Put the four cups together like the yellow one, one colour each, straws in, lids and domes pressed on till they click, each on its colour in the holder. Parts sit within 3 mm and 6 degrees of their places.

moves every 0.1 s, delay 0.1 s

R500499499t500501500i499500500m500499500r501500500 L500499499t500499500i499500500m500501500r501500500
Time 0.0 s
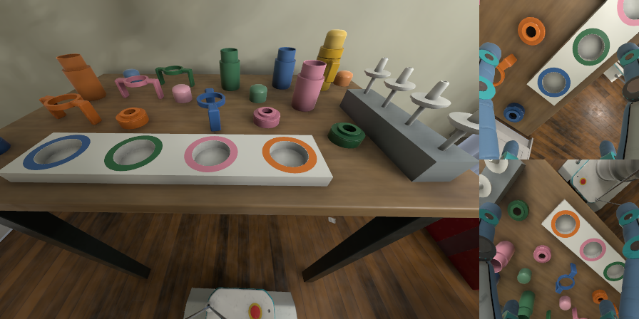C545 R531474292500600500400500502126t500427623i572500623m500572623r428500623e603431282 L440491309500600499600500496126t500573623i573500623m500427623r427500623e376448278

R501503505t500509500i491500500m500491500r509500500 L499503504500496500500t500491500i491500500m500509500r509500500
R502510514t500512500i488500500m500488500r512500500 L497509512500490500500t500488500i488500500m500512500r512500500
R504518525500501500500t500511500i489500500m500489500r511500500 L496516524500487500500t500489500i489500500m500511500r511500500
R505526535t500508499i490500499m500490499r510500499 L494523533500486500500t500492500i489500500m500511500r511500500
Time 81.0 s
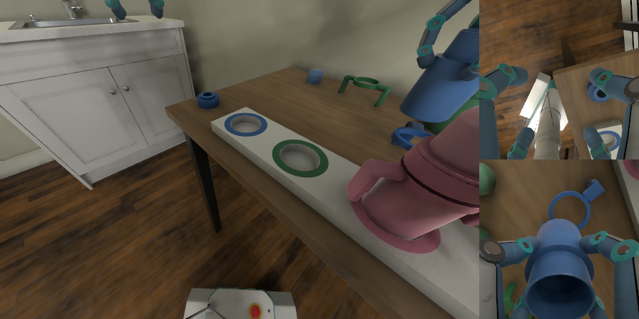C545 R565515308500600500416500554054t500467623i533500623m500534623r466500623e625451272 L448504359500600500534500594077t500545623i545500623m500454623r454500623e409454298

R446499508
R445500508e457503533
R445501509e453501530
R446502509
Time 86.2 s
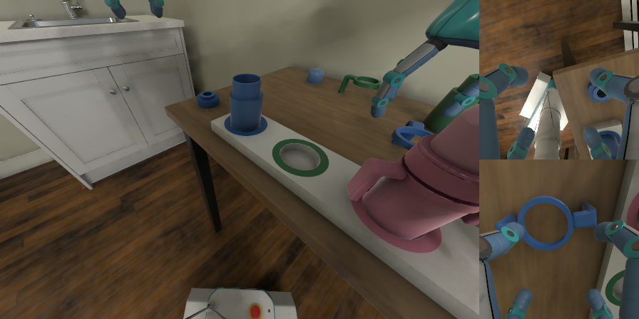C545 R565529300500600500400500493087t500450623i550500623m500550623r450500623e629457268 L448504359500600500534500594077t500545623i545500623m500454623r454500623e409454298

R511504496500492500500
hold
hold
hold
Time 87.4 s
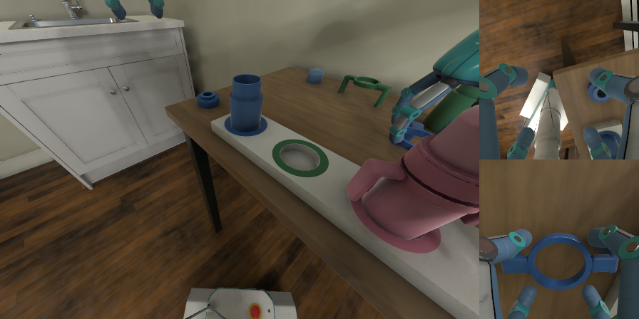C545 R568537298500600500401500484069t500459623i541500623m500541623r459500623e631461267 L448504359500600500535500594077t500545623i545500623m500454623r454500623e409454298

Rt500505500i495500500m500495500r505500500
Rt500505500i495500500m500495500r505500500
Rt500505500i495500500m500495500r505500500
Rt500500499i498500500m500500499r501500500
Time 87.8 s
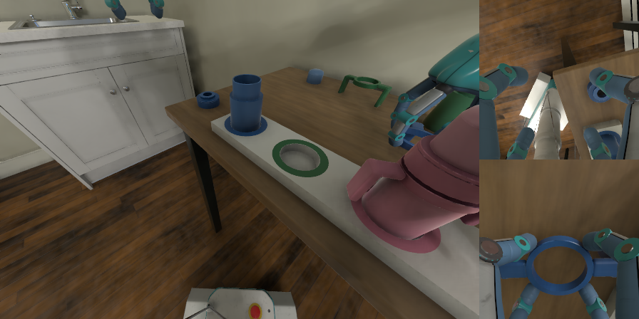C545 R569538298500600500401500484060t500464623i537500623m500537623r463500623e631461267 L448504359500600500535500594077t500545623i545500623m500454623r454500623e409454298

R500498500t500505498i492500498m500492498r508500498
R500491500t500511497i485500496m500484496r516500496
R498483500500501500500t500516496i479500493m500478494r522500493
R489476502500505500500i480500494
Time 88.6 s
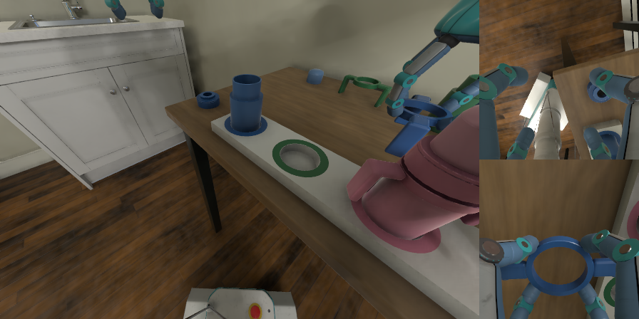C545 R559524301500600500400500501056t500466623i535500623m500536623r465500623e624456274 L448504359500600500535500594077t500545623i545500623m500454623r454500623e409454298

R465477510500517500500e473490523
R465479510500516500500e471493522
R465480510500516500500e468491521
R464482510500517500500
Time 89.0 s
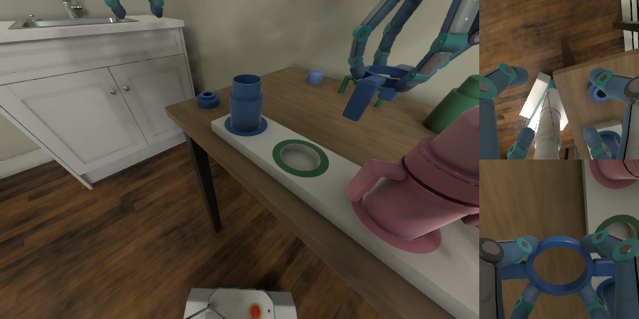C545 R544515306500600500403500526056t500466623i535500623m500536623r465500623e611451284 L448504359500600500534500594077t500545623i545500623m500454623r454500623e409454298

R463483511500517500500
R463485511500517500500
R462487511501517500500
R462490511501517500500
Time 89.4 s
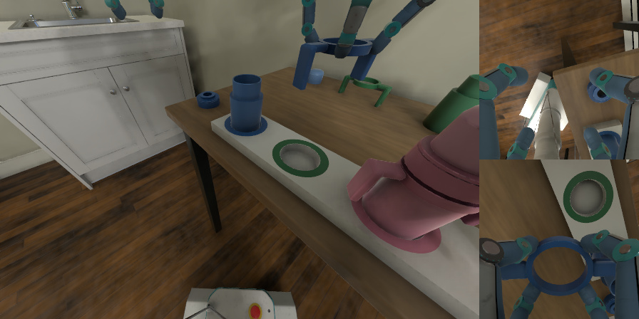C545 R527508311500600499414500550056t500466623i535500623m500536623r465500623e595449291 L448504359500600500535500594077t500545623i545500623m500454623r454500623e409454298

R462493511500516500500
R462498511500516501500
R462504511501517501500
R469514510501517500500
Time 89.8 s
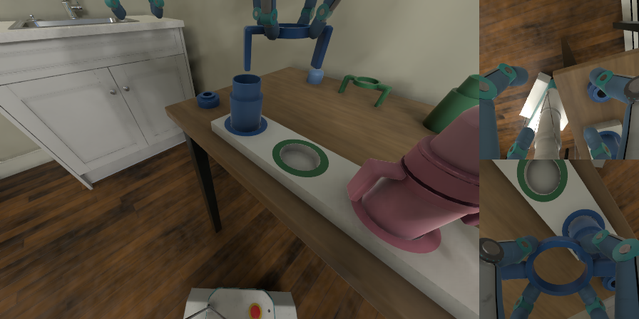C545 R511507317500600500429500570056t500466623i535500623m500536623r465500623e578449295 L448504359500600500535500594077t500545623i545500623m500454623r454500623e409454298

R477523507500516500500
R488525503500512500500e487510502
R496521501501507500500e494507501
R499511499501503500500e498506501
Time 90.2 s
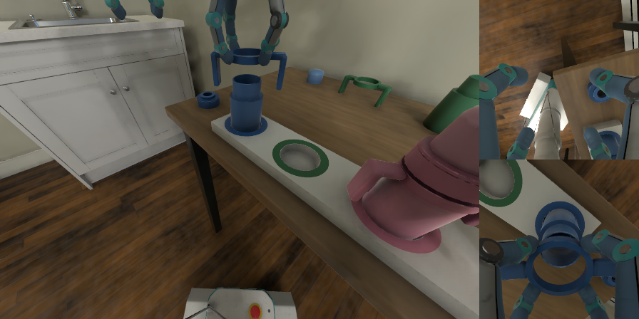C545 R502517319500600500445500584056t500466623i535500623m500536623r465500623e570454297 L448504359500600500535500594077t500545623i545500623m500454623r454500623e409455298

R500503498
R500498499500500501500
R501499499
R500499499501500500500
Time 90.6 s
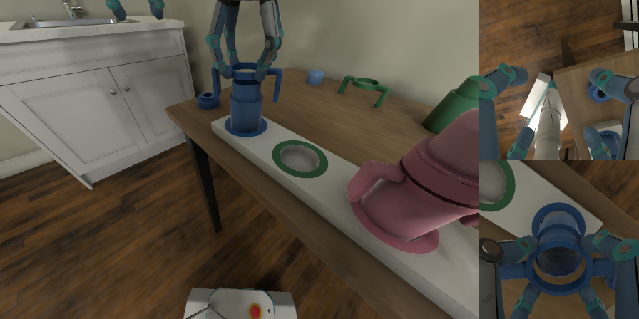C545 R502519319500600500447500585056t500466623i535500623m500536623r465500623e571455297 L448505359500600500534500594077t500545623i545500623m500454623r454500623e409455298

R500501498506500498500
R500504496510500497500
R500504496508500498500
R500503498504500499500
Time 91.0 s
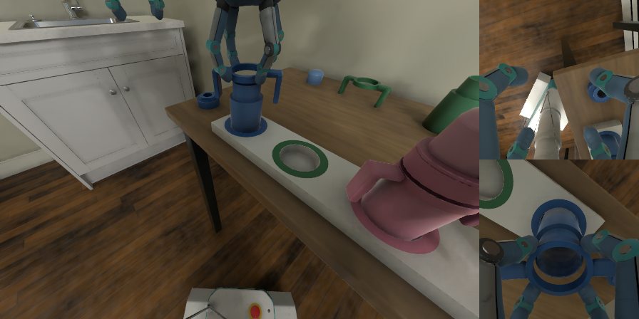C545 R502521319502600509447493584056t500466623i535500623m500536623r465500623e571454297 L448505359500600500535500594077t500545623i545500623m500454623r454500623e409455298

R500502501
R500501502
R501499502499500500500
R501499501497500501500
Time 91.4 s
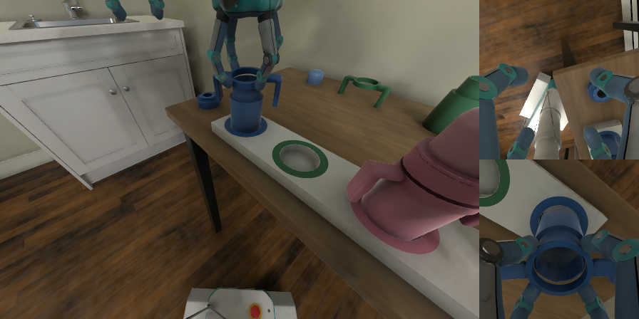C545 R502522319503599511447492584056t500466623i535500623m500536623r465500623e570454297 L448505359500600500535500594077t500545623i545500623m500454623r454500623e409455298

R500500500494500502500
R500501500491500502500
R500500499493500502500
R500499499
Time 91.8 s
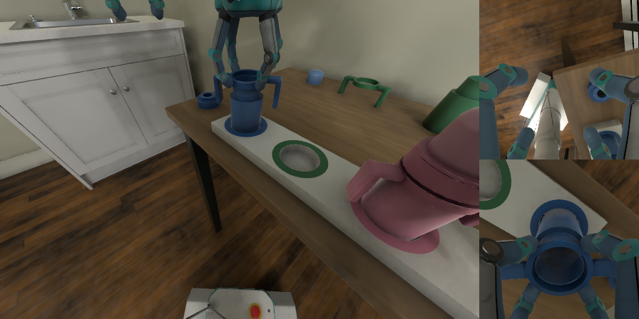C545 R502523320500600501447499585056t500466623i535500623m500536623r465500623e571457297 L448505359500600500535500594077t500545623i545500623m500454623r454500623e409455298

hold
hold
R500504499
R500508498
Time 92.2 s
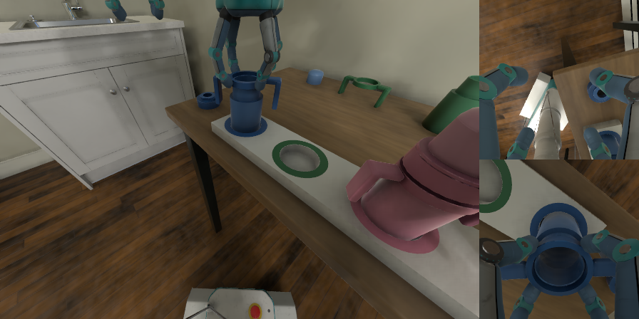C545 R502523320500600500447500585056t500466623i535500623m500536623r465500623e571458297 L448505359500600500535500594077t500545623i545500623m500454623r454500623e409455298

R500510498
R500509499
R500506499
R500503499
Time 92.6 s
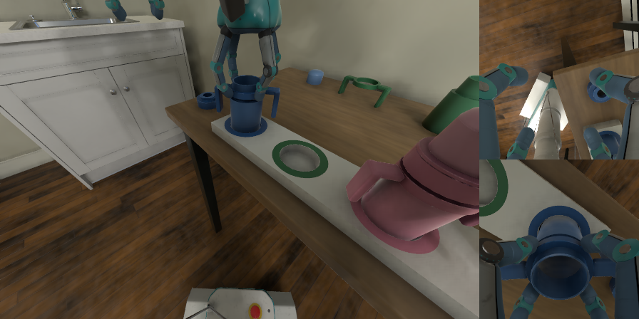C545 R502528319500600500447500585056t500466623i535500623m500536623r465500623e571460297 L448505359500600500535500594077t500545623i545500623m500454623r454500623e409455298

R500501499
hold
hold
Re501505500
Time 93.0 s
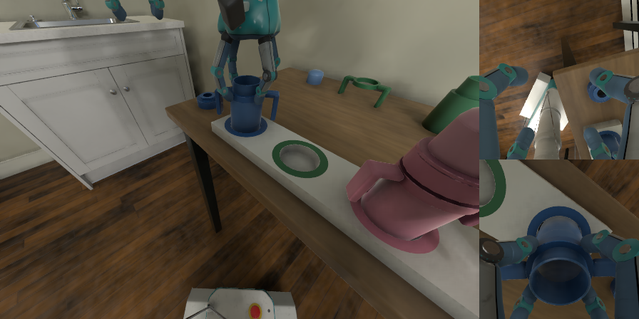C545 R502528319500600500447500585056t500466623i535500623m500536623r465500623e570461297 L448505359500600500535500594077t500545623i545500623m500454623r454500623e409455298

Re503520500
Re502531500
R500500499e500533499
R500500499500500499500e498534497
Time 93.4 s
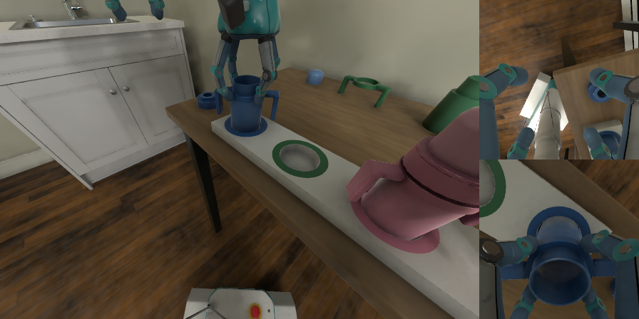C545 R502528319500600500447500585056t500466623i535500623m500536623r465500623e571471297 L448504359500600500535500594077t500545623i545500623m500454623r454500623e409454298

Re497534495
R501500499e496533494
Ri481501495m500481495r519501494e494532493
Rt500506499i491500498m500490498r510500498e494524494
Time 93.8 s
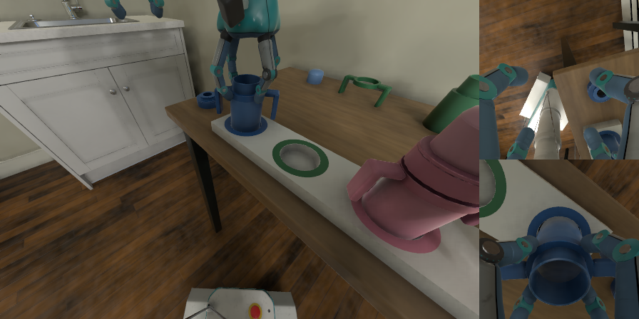C545 R502528319500600500447500585056t500466623i535500623m500536623r465500623e570485295 L448504359500600500535500594077t500545623i545500623m500454623r454500623e409454298

Rt500499500i500500501m500500501r500500501
Rt500498500i502500500m500502500r498500500
Rt500497500i503500500m500503500r497500500
R501499499t500497500i503500500m500504500r497500500
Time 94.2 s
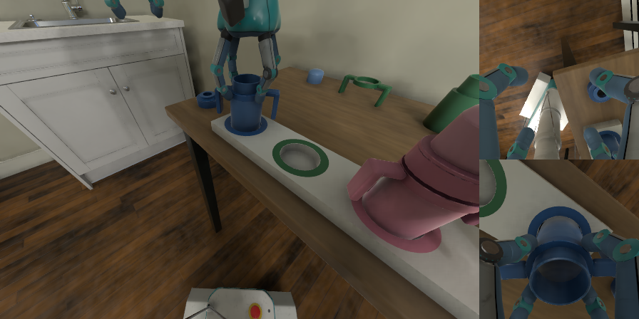C545 R502528319500600500447500585061t500464623i537500623m500538623r463500623e569487294 L448504359500600500535500594077t500545623i545500623m500454623r454500623e409454298

R500497499t500491500i508500500m500508500r492500500
R500490499r492500500
R500480499i506500500
R508476500
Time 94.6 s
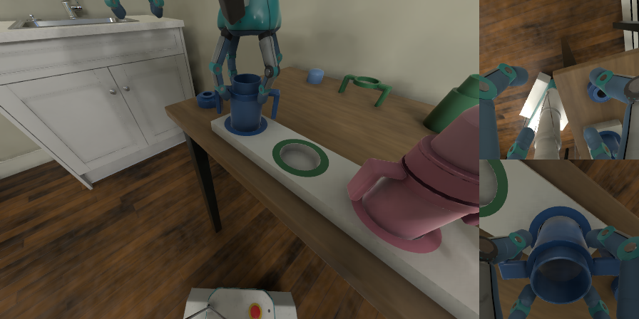C545 R502525319500600500447500585075t500456623i543500623m500544623r457500623e569485294 L448504359500600500535500594077t500545623i545500623m500454623r454500623e409454298

R519477500
R533481499500502500500
R545484498500504500500
R551488497500505500500
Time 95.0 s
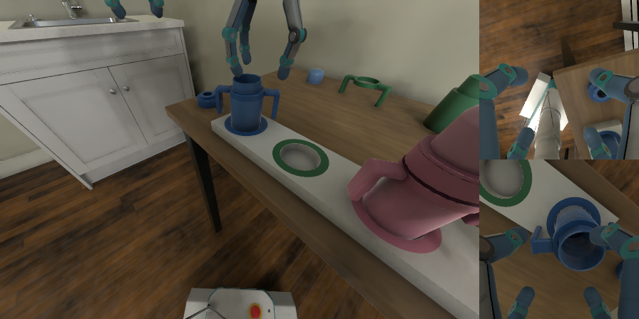C545 R513516319500600500449500586078t500455623i545500623m500545623r455500623e581483294 L448504359500600500535500594077t500545623i545500623m500454623r454500623e409454298

R554491495500505500500
R553493493500505500500
R553494491500505500500
R553495489500505500500
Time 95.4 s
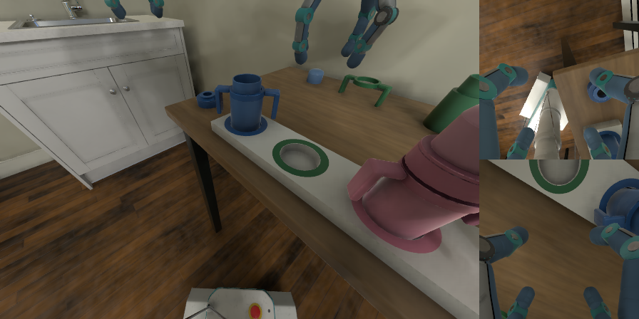C545 R536513317500600501456499590078t500455623i545500623m500545623r455500623e601484287 L448504359500600500535500594077t500545623i545500623m500454623r454500623e409454298

R553496487499505499500
R552497485499505499500
R551497482500505500500
R550497479500505500500
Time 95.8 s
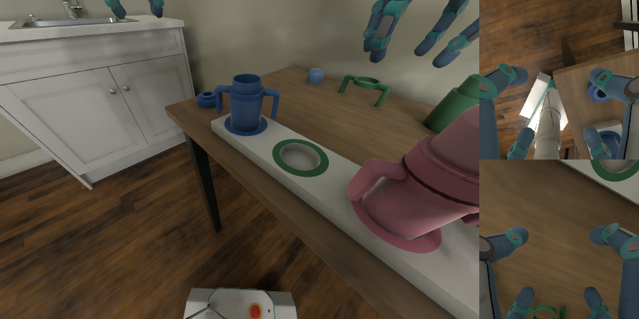C545 R560512312500600500463500593078t500455623i545500623m500545623r455500623e621483275 L448504359500600500535500594077t500545623i545500623m500454623r454500623e409454298

R549498477500505500500
R547498474500505500500
R546499472500504499500
R545499470500505499500
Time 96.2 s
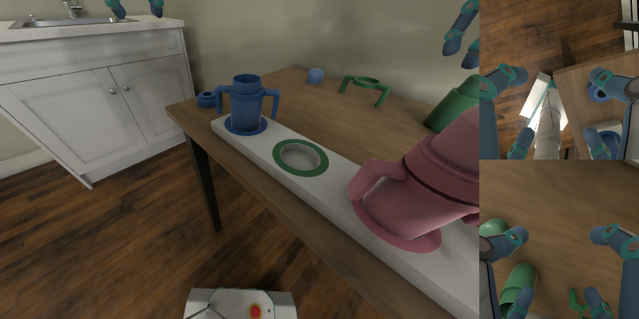C545 R582512302500600501470499595078t500455623i545500623m500545623r455500623e637479255 L448504359500600500534500594077t500545623i545500623m500454623r454500623e409454298

R543499468499505500500
R537500469499504500500
R530500473500504500500e512474454
R525499477500503500500
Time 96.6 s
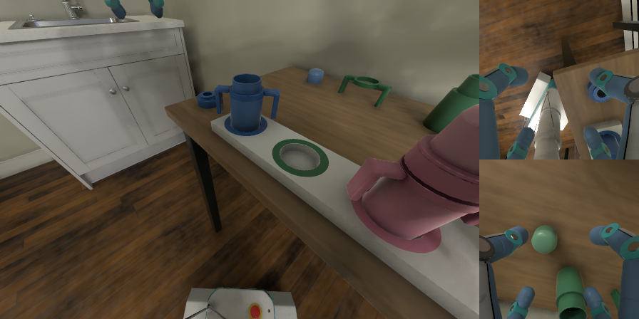C545 R600512289500600500477500597078t500455623i545500623m500545623r455500623e647468231 L448504359500600500535500594077t500545623i545500623m500454623r454500623e409454298

R522500478500502500500e503470462
R518500479500502500500e501486469
R516500480499502500500e502511475
R517500481499502500500e502529477
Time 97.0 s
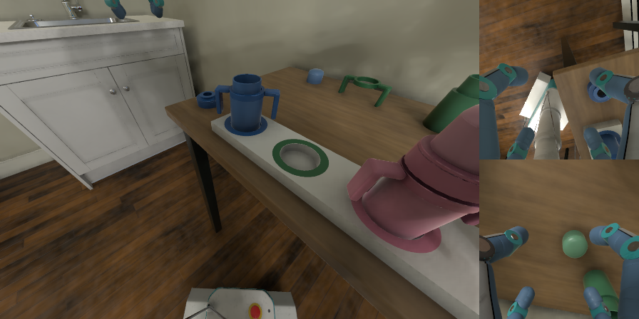C545 R609512279500600500480500598078t500455623i545500623m500545623r455500623e648463217 L448504359500600500534500594077t500545623i545500623m500454623r454500623e409454298

R518500479500503500500e500531475
R523501470500504500500e498528461
R529501460500504500500e493522450
R531501455500504499500e489523445
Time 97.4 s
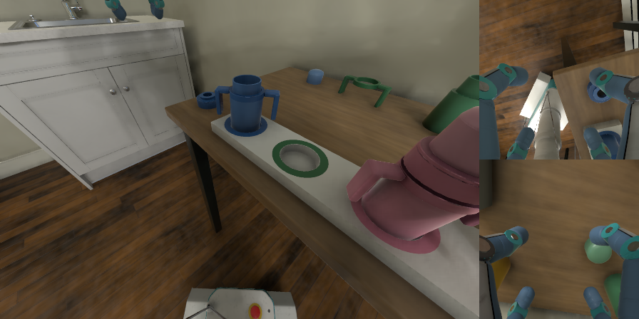C545 R618513268499600500486500599078t500455623i545500623m500546623r455500623e647476200 L448504359500600500535500594077t500545623i545500623m500454623r454500623e409454298

R529501454500505499500e484525448
R527501454500505500500
R524501456500505500500
R518501463499505500500e481505462
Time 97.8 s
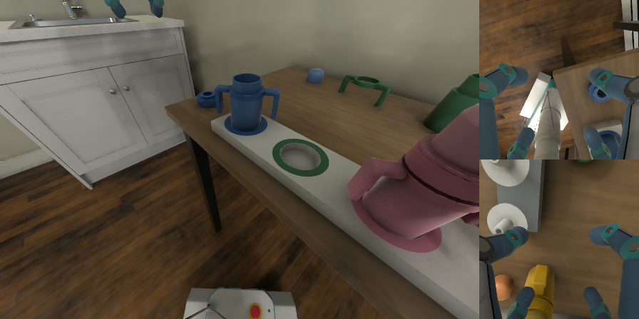C545 R631514248499600501493499600078t500455623i545500623m500546623r455500623e638486178 L448504359500600500535500594077t500545623i545500623m500454623r454500623e409454298

R512500475499505500500e488490474
R506500488e494491486
hold
R500499500
